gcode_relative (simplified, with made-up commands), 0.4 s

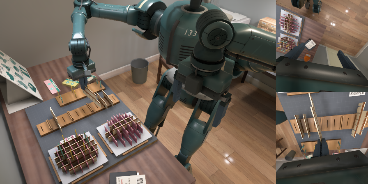R 408 -268 142, 0 -8 -100, 100 -1 0, 2. L 395 284 383, 0 0 -100, 0 100 0, 110. Base. Camera 778 477 771, -53 -56 -64, -73 69 0

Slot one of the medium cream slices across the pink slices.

T1 G91 G1 X8.1 Y56.5 Z15.9 A0.5 B0.2 C16.9 S0.1
